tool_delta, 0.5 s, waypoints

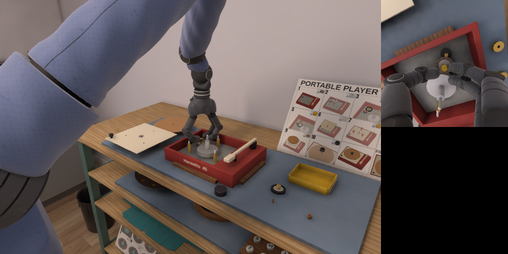R 32 448 934, -1 100 0, 92 1 40, 17, tips 0 -21 158, 15 19 160, -15 19 160. Base. Camera 506, -1 39 92, 100 3 0

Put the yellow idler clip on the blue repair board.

R500500500500500500486t500506500i500491500m500493500 B500500500
